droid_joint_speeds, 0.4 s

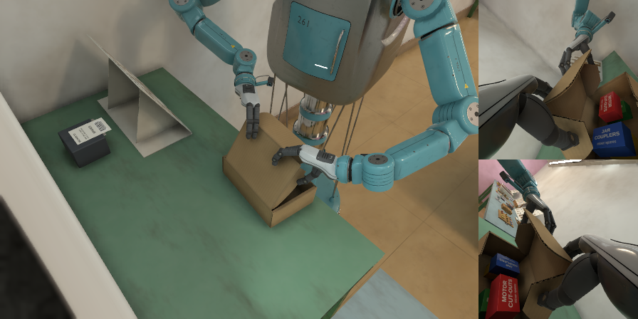R joints 67 35 -108 118 -28 -47 93, 423 12 168, 45 36 -82, 56 60 57, 71, tips 15 4 124, 21 90 125, 4 90 125. L joints 27 47 -33 88 120 -52 -83, 466 181 166, 22 -53 -82, -20 80 -57, 71, tips 15 -4 124, 21 -91 125, 4 -89 126. Torso joints 411. Base. Camera 1000 457 849, -51 -43 -74, -66 75 2

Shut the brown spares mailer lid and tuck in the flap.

[-0.38, 0.05, -0.03, -0.25, -1.17, 0.22, 0.34, 0.28, 0.002, 0.004, 0.002, 0.000, 0.000, 0.000, 0.000, 0.000, 0.000, -0.20, -0.21, 0.23, -0.44, 0.30, -0.56, -0.97, 0.29, 0.000, 0.000, 0.000, 0.002, 0.003, 0.000, 0.000, 0.000, 0.000, -0.001, 0.000, 0.000, 0.000]
